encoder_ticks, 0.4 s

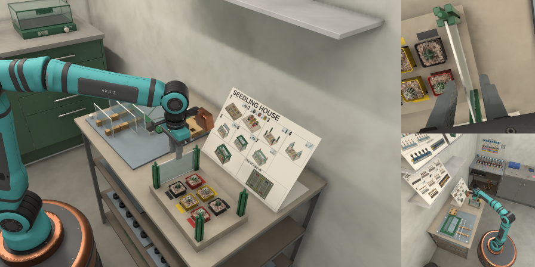R joints 44 3 98 0 79 -33, 510 -437 150, 0 0 -100, 19 98 0, 30. Base. Camera -60 -1062 865, 60 54 -60, 69 -72 4
2551,2081,3157,2047,2949,1670,30,0,0,2048

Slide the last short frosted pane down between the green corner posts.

2480,2016,3190,2046,2984,1917,30,0,0,2048
